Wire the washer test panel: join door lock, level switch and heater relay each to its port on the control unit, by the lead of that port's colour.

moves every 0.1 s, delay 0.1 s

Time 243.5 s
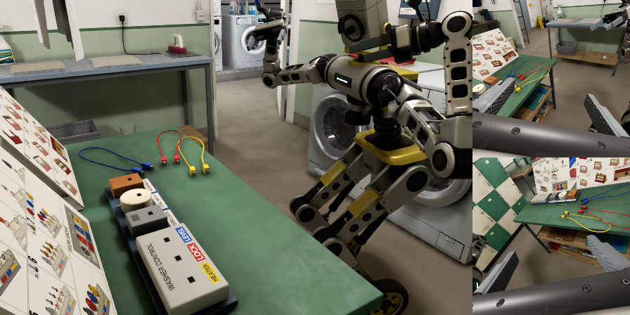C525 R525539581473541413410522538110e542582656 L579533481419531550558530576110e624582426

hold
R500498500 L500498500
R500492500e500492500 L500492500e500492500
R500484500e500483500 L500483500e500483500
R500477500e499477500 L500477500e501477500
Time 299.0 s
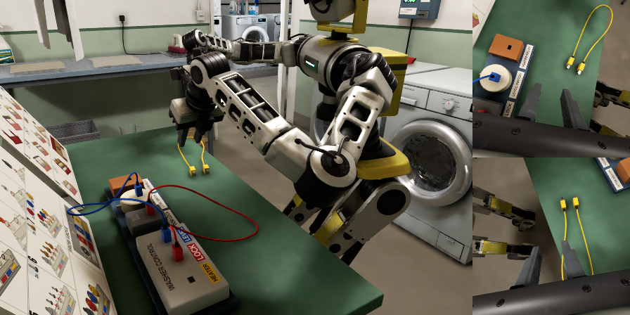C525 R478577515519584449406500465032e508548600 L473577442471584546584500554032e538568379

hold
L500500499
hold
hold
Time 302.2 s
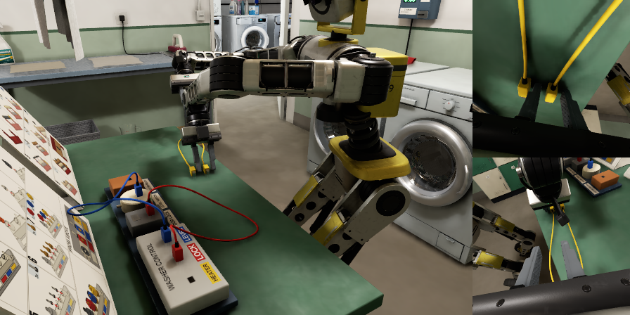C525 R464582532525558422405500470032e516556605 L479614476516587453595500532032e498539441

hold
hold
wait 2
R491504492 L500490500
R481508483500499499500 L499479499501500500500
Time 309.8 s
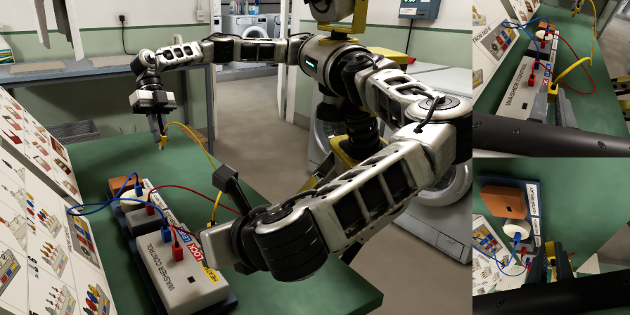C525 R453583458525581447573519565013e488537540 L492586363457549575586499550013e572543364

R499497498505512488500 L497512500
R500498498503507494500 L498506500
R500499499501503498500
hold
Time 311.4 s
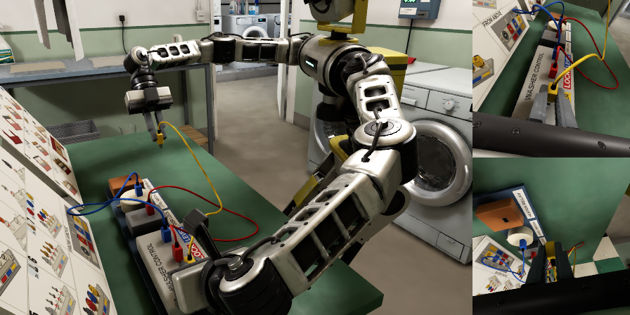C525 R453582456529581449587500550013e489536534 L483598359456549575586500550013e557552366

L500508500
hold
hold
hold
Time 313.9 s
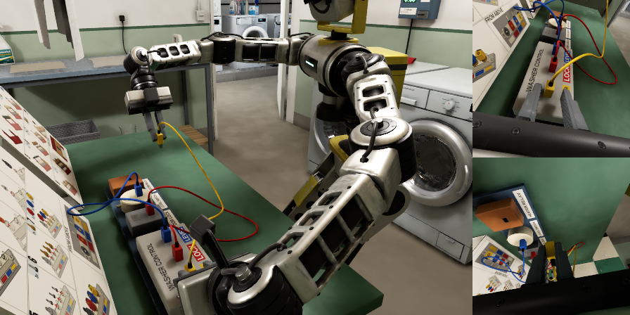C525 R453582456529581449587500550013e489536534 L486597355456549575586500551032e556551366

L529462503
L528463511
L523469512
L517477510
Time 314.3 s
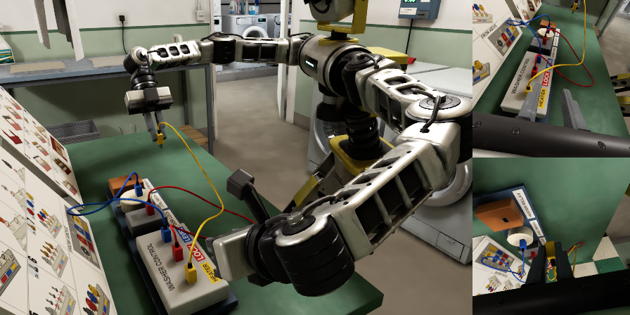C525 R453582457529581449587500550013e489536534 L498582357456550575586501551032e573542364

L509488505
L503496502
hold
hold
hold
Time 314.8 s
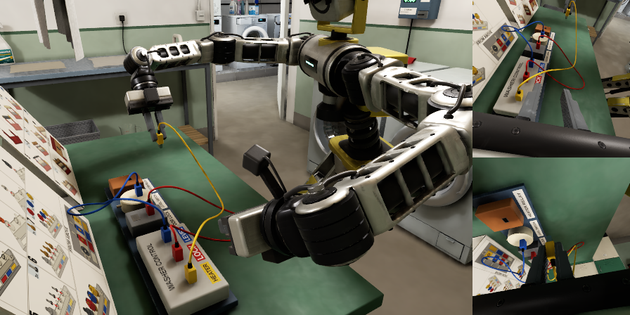C525 R453582456529581449587500550013e489536534 L501577359456549575586501551032e580539364

R499500501 B500500501
R499500502 L501500499 B500500503
R500500502 L503500498 B500500505
R500500502 L504500497500499500500 B500500507
R499500504500501500500 L504500498 B500500509
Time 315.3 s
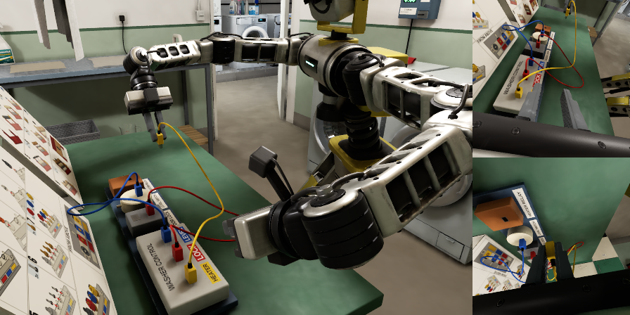C525 R453582456530581450586500551013e488536534 L503577358455549574586501551032e581539364

R498500506500502500500 L504500498500499500500 B500500510
R497500508500502500500 L504500498 B500500512
R497500509500502500500 L504500498500499500500 B500500514
R497500510500502500500 L504500498 B500500516
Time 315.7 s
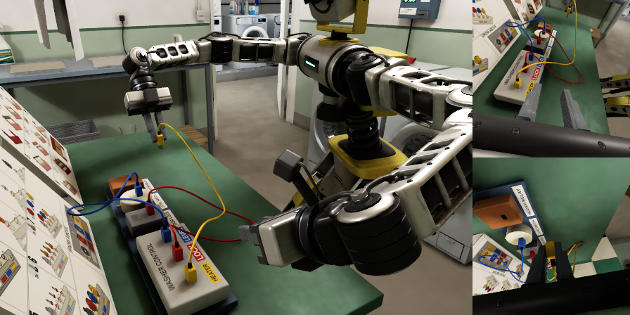C525 R453582454530581450586500552013e487536534 L510577355452549572583500555032e587538364

R497500511500503500500 L504500498500499500500 B500500517
R496500513500503500500 L504500498 B500500518
R496500514500503500500 L503500498 B500500520
R495500516500503499500 L503500499500499500500 B500500521
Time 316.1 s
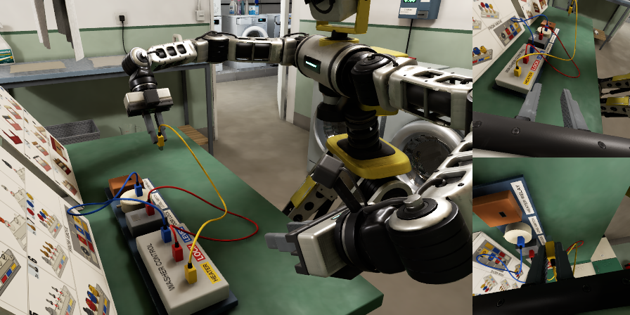C525 R454582453531581450585500553013e483535535 L519577351447549569579500561032e595538365

R495500517500504499500 L503500499 B500500522
R495500518500504500500 L503500499 B500500523
R494500518500504500500 L502500499 B500500523
R494500519500504500500 B500500524
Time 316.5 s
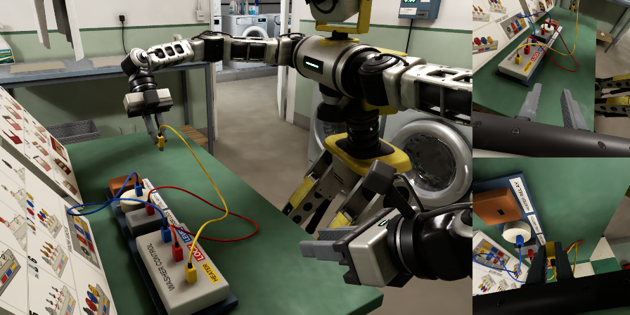C525 R454582452531581450584500553013e480535537 L530577346442549565575500567032e604537367

R494500520500504500500 L501500500 B500500524
R494500521500504500500 L502500500 B500500525
R494500521500505500500 B500500524
R494500521500505500500 B500500524
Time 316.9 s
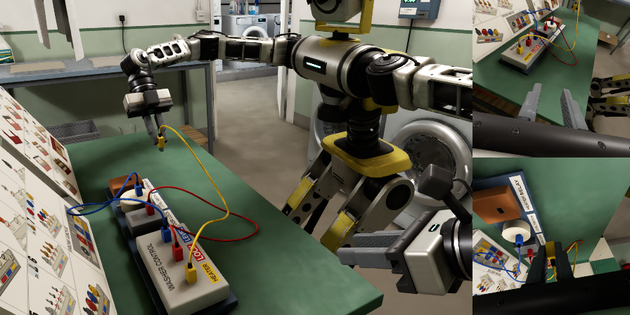C525 R454582451532581451584500554013e476534539 L541577343437549560570500572032e614537369

R493500521500505500500 B500500524
R493500520500504500500 B500500524
R494500520500504500500 B500500523
R494500520500505500500 L499500500 B500500522
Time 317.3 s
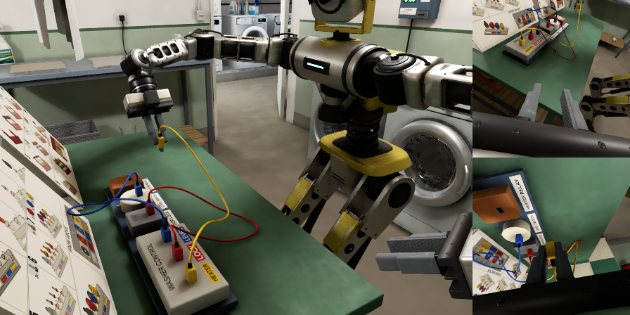C525 R454582451532581451584500554013e472534541 L552577341433549556564500577032e623537372

R493500520500505500500 L498500500 B500500522
R494500519500504499500 L497500500 B500500521
R494500518500504499500 L497500500 B500500519
R495500518500504500500 L497500501 B500500518
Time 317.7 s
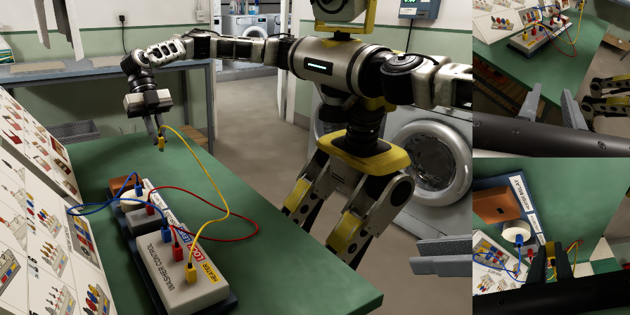C525 R454582451532581450584500554013e469533543 L561577339430549551559500581032e630537375

R494500517500504500500e502494516 L497500501500501500500 B500500516
R495500516500503500500e502496515 L497500501 B500500515
R495500514500503500500 L496500500500501500500 B500500513
R496500513500503500500 L496500500 B500500512
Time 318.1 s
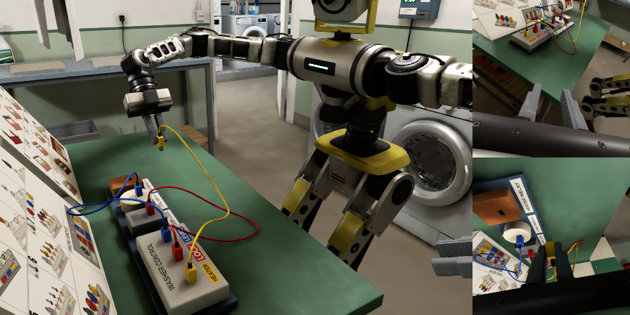C525 R454582452531581450585500553013e468532544 L568577339428549549556500583032e635538377

R497500512500503500500 L495500500500501500500 B500500510
R497500510 L495500500 B500500508
R497500509500502500500 L495500500500501500500 B500500505
R498500507 L495500501 B500500503
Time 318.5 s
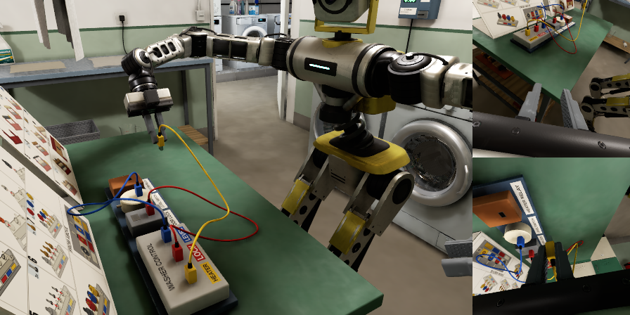C525 R453582453531581450585500552013e467532546 L570577338427549547555500584032e638538378

R498500506500501500500 L495500501500501500500
R499500504 L496500500
R499500503500501500500 L497500500
L498500500
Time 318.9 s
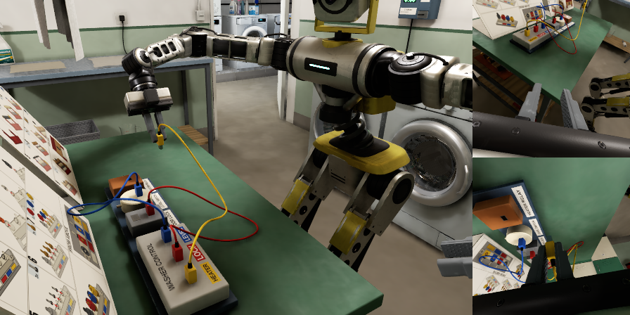C525 R453582455530581450586500551013e467532548 L568577339428549548556500583032e637539378

hold
hold
hold
R490503495
R480506490 L500500500
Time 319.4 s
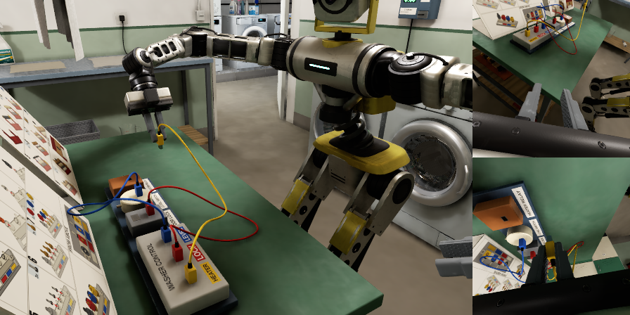C525 R453582456530581449586500551013e467532549 L568577339427549548555500583032e637539377

R470510485
R465512483
R468516484
R474518486500501501500
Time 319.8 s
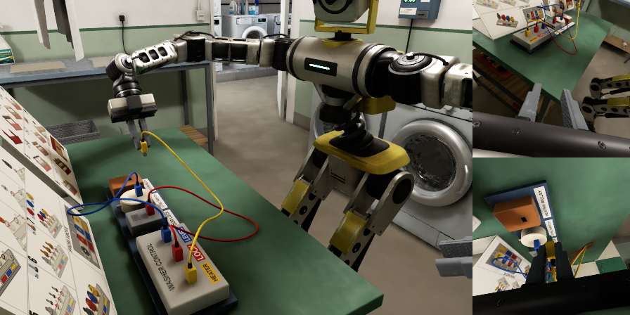C525 R441586450530581450586500551013e466536537 L568577339427549548555500583032e637539377

R483517491
R490513495
R496507498
hold
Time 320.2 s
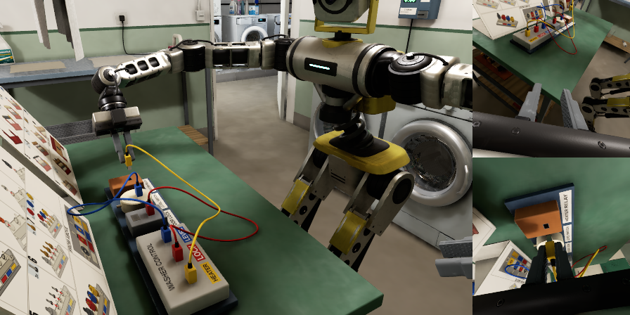C525 R434593446530581449586500551013e466541526 L568577339427549548555500583032e637539377

hold
hold
R499505500501500500500
R500510499
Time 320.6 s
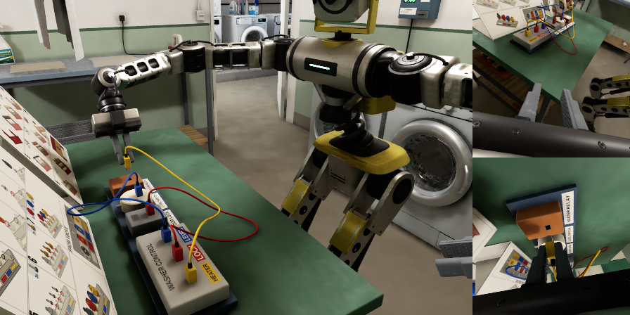C525 R433593445529581449586500550013e466541526 L568577339427549548555500583032e637539377

R501511499
R500509499
R500508500
R500508500
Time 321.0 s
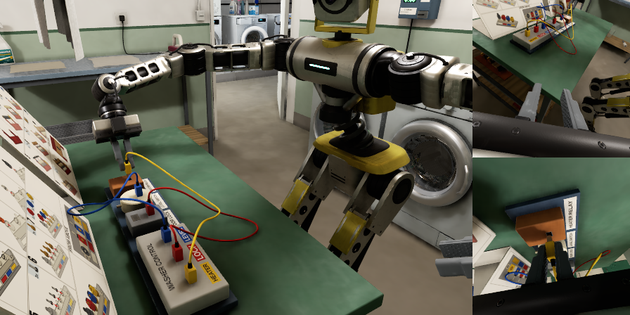C525 R433598445529581450586500550013e466543525 L568577339427549548555500583032e637539377

R500509500
R500508500
R499507501
hold
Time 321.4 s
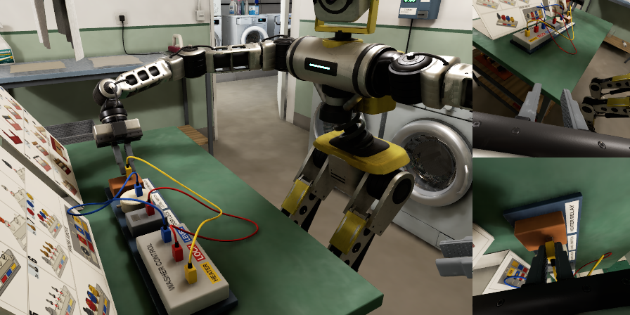C525 R433600445529581450586500550013e466544524 L568577339427549548555500583032e637539377

hold
R499507501
R499511501
R499514501
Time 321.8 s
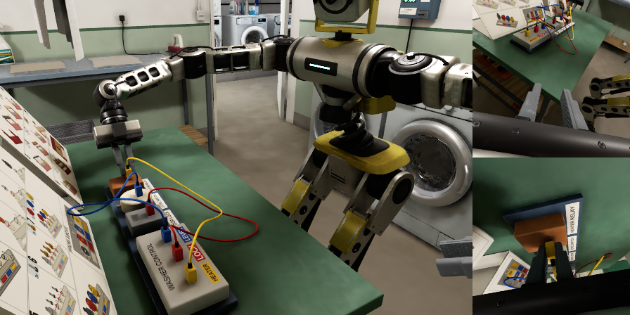C525 R433601445530581449586500551013e466545524 L568577339427549548555500583032e637539377

R499515501
R499513501
R499510501
R499505501
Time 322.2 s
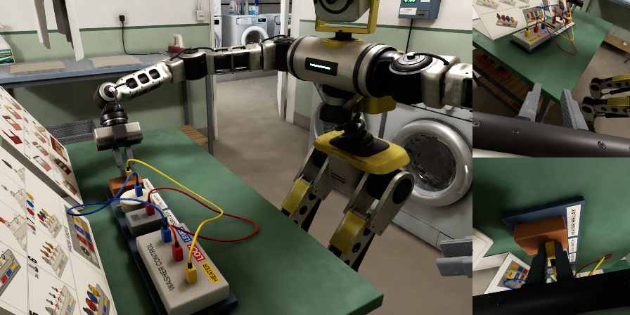C525 R433602445530580449586500551013e467546524 L568577339427549548555501583032e637539377

R499499501
R499498501
hold
hold
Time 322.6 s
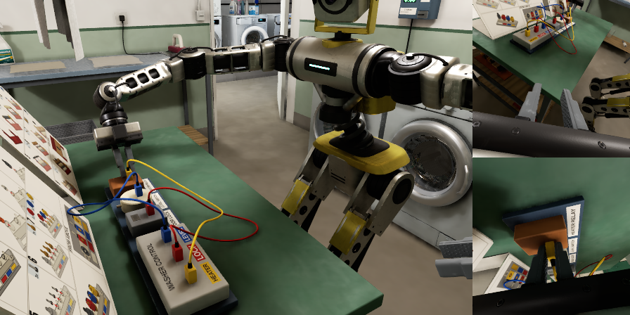C525 R433602445530581450586500551013e466545524 L568577339427549548555500583032e637539377

R499498501500500500519
hold
hold
hold
R499496503500500500528
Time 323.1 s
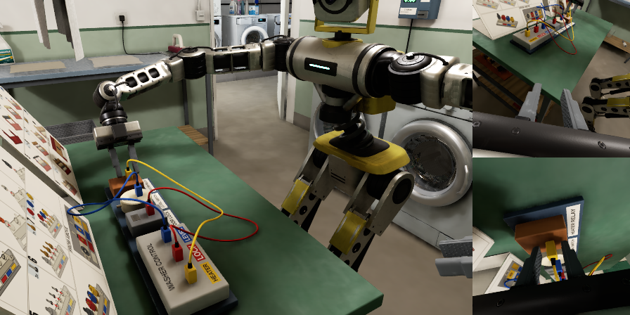C525 R433602445530581450586500550032e466545524 L568577339427549548555500583032e637539377

R496487508
R495477514
R498468519
R507465522
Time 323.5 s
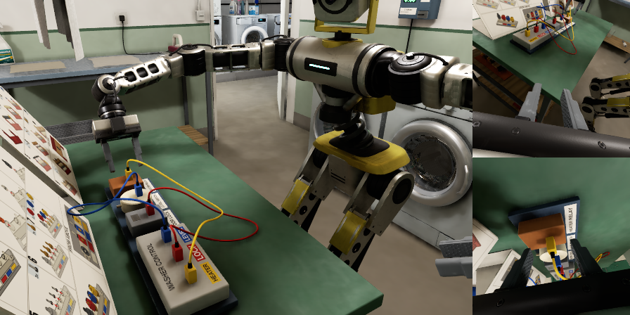C525 R432596448529581450586500550060e466542527 L568577339427549548555500583032e637539377

R519466522
R527470520
R531471519
R529475517
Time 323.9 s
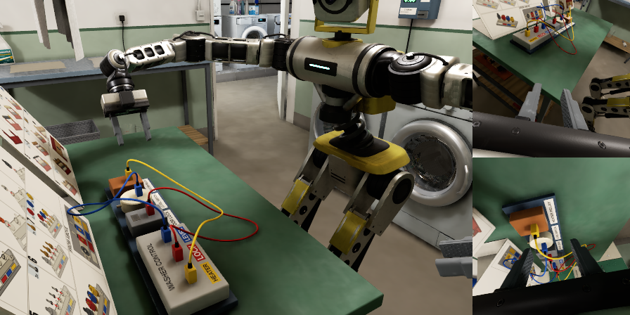C525 R438582458529581450586500550060e466534543 L568577339427549548555500583032e637539377

R523480514
R515487508
R507494503
hold
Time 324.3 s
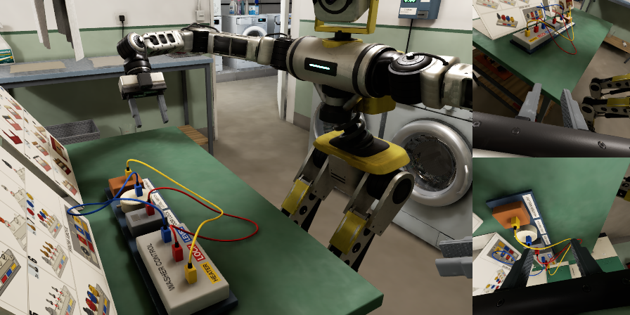C525 R448573464529581450586500550060e468530554 L568577339427549548555500583032e637539377

hold
hold
hold
hold
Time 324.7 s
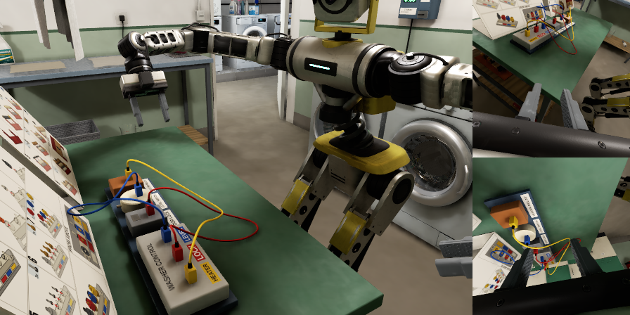C525 R448573464529581450586500551060e468530554 L568577339427549548555500583032e637539377

hold
hold
hold
hold
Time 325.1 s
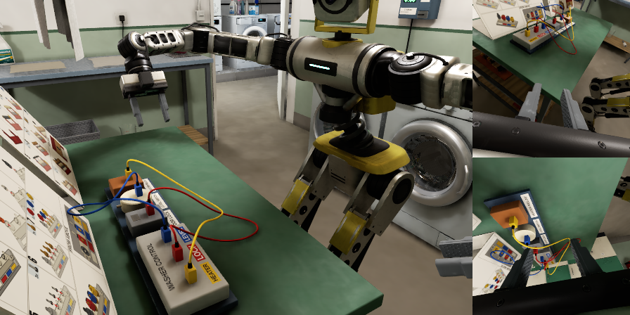C525 R448573464530581450586500551060e468530554 L568577339427549548555500583032e637539377

done
